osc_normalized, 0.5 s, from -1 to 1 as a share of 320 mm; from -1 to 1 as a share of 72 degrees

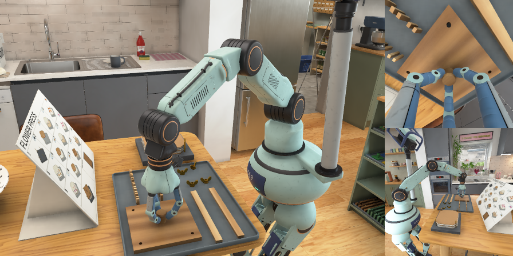R 520 319 991, 0 0 -100, -26 97 0, 19, tips 0 -17 146, 16 9 147, -15 9 147. Base. Camera 654 996 1545, -28 -87 -40, -96 29 2

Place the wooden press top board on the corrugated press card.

[-0.009, -0.035, 0.150, 0.000, 0.000, 0.000, 0.94, 0.000, 0.000, 0.000, 0.000, 0.000, 0.000, 0.003, 0.000, -0.003, 0.000, 0.000, 0.000]
